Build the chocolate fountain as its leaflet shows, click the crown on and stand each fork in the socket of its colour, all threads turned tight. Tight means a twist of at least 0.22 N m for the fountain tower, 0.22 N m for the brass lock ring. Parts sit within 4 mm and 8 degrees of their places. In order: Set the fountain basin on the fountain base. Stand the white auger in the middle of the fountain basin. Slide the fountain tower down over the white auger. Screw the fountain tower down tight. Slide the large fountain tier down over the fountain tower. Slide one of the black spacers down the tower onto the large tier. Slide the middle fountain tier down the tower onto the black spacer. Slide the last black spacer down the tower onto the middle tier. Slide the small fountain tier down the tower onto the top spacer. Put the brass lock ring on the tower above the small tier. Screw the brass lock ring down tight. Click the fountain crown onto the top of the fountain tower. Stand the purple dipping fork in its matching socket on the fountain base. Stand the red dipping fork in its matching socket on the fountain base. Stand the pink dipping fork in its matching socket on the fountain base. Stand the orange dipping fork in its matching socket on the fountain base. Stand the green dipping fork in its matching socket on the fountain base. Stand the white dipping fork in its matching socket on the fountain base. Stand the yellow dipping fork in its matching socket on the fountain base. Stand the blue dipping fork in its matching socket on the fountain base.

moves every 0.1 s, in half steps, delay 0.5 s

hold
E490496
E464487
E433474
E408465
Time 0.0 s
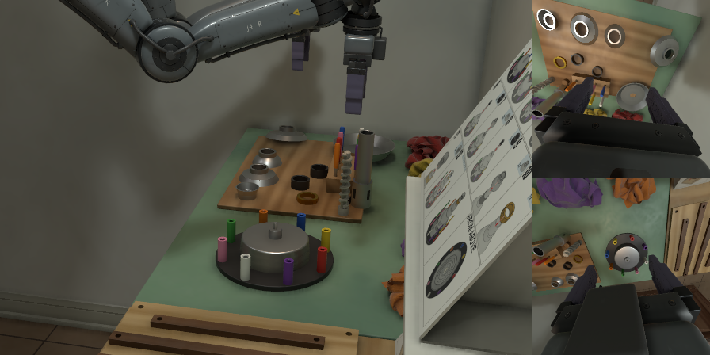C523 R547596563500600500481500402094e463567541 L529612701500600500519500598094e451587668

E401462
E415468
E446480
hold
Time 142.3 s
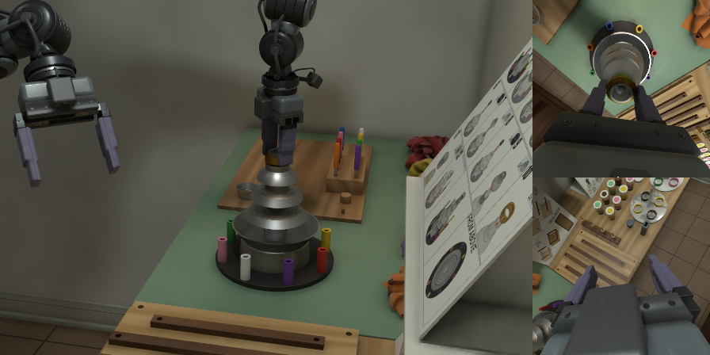C523 R442594469531577444412500452094e339555477 L512625568500600500529500404049e530512624

Re500500500 L503498496497612499500e501502502
L503498496500612500500e500502500
Re500500500 L503498496498612501500e501502502
L501498497498612501500e500506504
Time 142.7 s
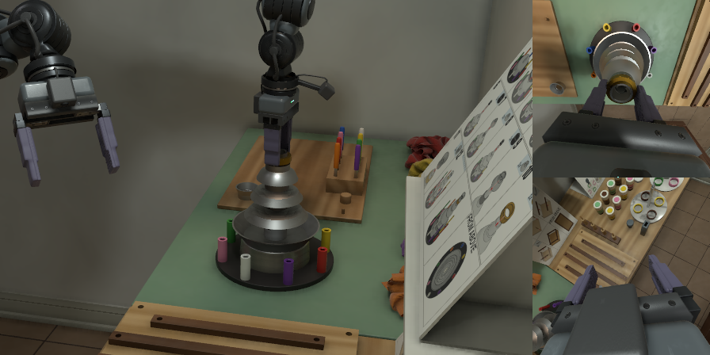C523 R442594469531577444412500452094e339556477 L512625568500600501455500411049e530510623

L500500496497612499500e500502504
Re500502500 L500500496498612501500e501502502
L500500496500614500500e500500500
L501498497498610501500
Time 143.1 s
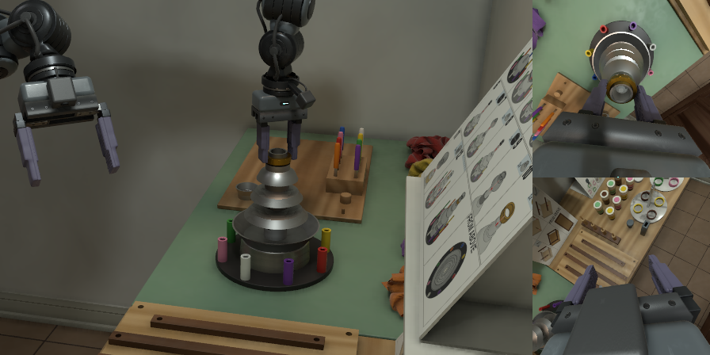C523 R442594469531577444412500452094e339556477 L512625568500600501401500488049e530511623

L499498498498594501500
L499498498500572500500
L499498498500540500500
hold
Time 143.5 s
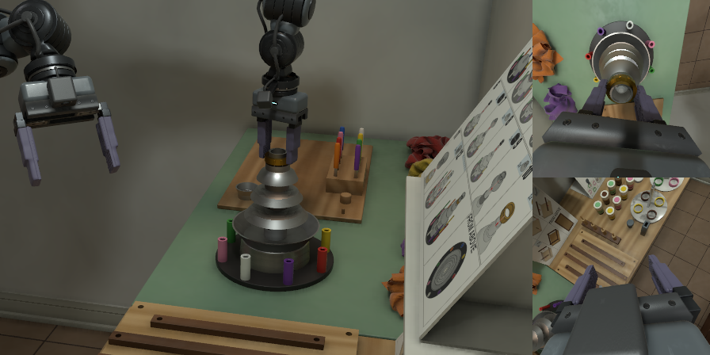C523 R442594469531577444412500452094e339555477 L513625568500600501427500568049e530511623

hold
L499500498500498500510
L499500498500494500500
L499500498500470500500
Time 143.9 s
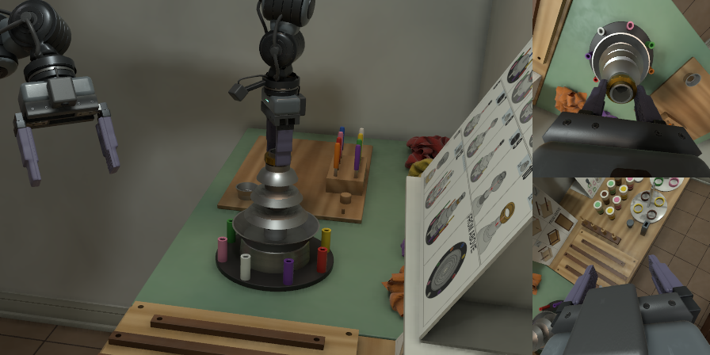C523 R442594469531577444412500452094e339555477 L513625568500600500482500598049e530508621

L499500498500442500500
L499500498498416501500
L500500500500400500500e502520513
L501500502500392500500
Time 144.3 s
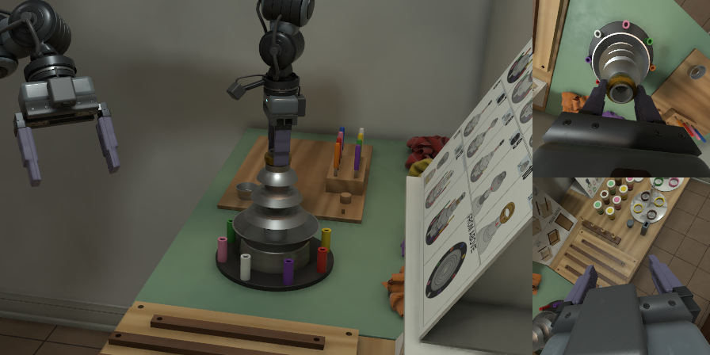C523 R442594469531577444412500452094e339555477 L513625568500600500483500599049e530508621

L500500500500390500500
L499500503500390500500
L500500500500392500500
L500502500500392500500
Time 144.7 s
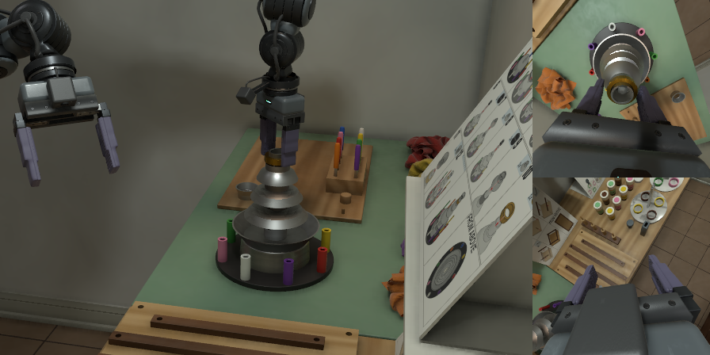C523 R442594469531577444412500452094e339555477 L513625567500600500430500571059e530512624

L500500500500390500500e498520510
L500500500500392500500
L500500500500392500500
L500500500501390502500
